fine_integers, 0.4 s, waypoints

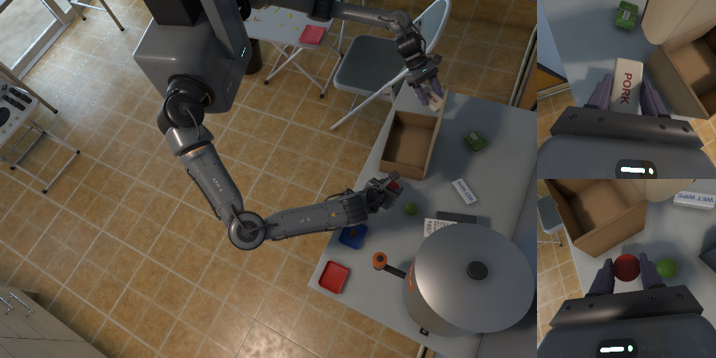R 587 -148 67, 33 63 -71, 89 -46 1, 44. L 667 221 67, 52 -47 -71, -67 -74 0, 50. Base. Camera 576 -670 1217, -31 36 -88, 94 28 -22
58670,-14761,6679,-22076,-13540,-9153,4399,66661,22066,6696,24941,-9682,10317,4981,0,0,0

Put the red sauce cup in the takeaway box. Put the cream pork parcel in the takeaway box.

58717,-14672,7679,-22064,-13478,-9072,3894,66662,22069,7695,24914,-9674,10313,4604,-7,-4,0
